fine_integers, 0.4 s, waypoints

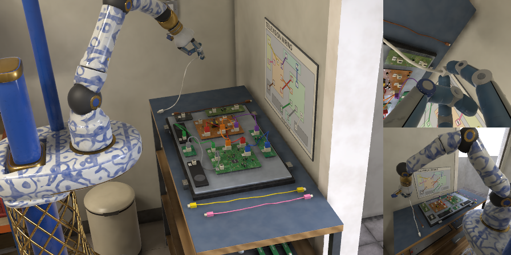R 541 390 237, 57 4 -82, 82 5 57, 18, tips 0 28 102, 11 1 148, -12 2 149. Base. Camera 105 -1632 1053, 16 86 -49, 97 -22 -6
54051,39039,23675,18236,19351,6101,1838,0,2841,10171,1096,124,14824,-1199,185,14869,0,0,0

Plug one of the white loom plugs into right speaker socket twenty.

45987,36699,33836,18414,20435,5299,359,0,2854,10231,-206,-59,14260,129,-132,14271,0,-5,0
